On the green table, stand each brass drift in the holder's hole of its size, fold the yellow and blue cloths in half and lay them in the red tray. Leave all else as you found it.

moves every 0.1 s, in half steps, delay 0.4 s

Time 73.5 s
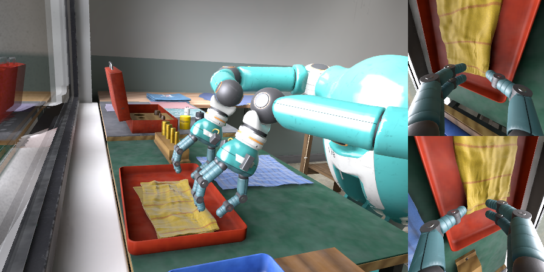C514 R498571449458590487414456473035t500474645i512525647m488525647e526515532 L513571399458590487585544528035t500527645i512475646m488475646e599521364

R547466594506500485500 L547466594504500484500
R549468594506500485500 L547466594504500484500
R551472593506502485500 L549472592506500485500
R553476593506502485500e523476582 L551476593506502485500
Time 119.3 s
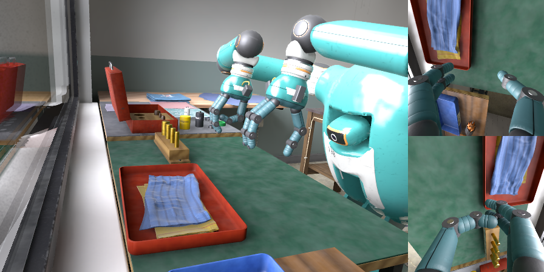C514 R523545465481598494407480470000t500520611i512524647m488524646e526500541 L542541410476597492592525530080t500549645i512452647m488452647e606497361

Rt500486518i500496500m500496500
R503500503t500454531i500504500m500505500
R506498508500500498500t500448528i500513500m500513500
R511494513501500496500t500460516i500515500m500515500
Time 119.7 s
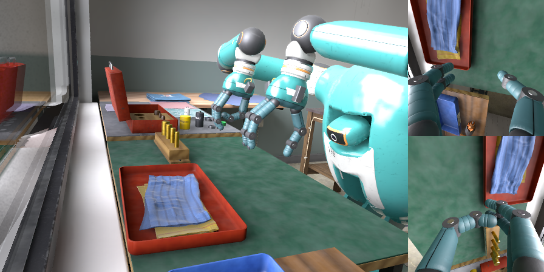C514 R524543465481598494407480470000t500520613i512524647m488524646e526499542 L541541410476597492592525530080t500549645i512452647m488452647e606497361

R518494519501500496500t500474504
R523492524501500496500
R524490529501500494500t500493499
R525490531501500494500
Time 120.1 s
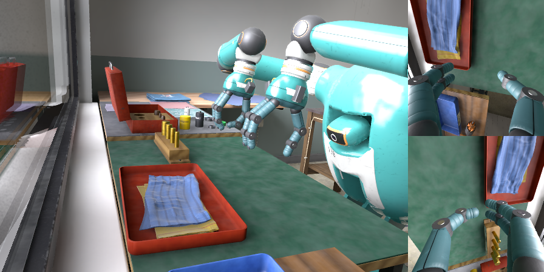C514 R524543466481598494407480470024t500486641i512527647m488527647e526499542 L541541410476597492592525530080t500549645i512452647m488452647e606497361

R525492531501500494500
R526492529501500494500
R526492529501500494500
R522492526503500495500
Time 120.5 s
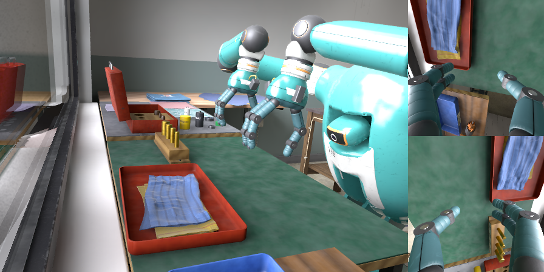C514 R529541471484599495406484470060t500461646i512538647m488537646e527499546 L541541410476597493592525530080t500549645i512452647m488452647e606497361

R518494521503500495500
R511496513501500496500
R506498508
hold
